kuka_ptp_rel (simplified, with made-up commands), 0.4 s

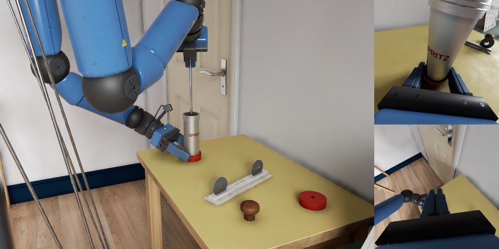R joints -33 4 119 19 -80 157, 456 113 304, 38 63 -68, 86 -51 0, 7. L joints 14 -4 63 77 -59 67, 453 116 20, 53 -73 -42, -81 -59 0, 59. Torso joints 830. Camera -35 -749 421, 46 84 -30, 87 -49 -2

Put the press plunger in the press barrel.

R: PTP_REL {A1 0.00, A2 -2.81, A3 -6.40, A4 0.87, A5 8.66, A6 -3.19}
R: GRIP(0.7)
L: GRIP(43.0)
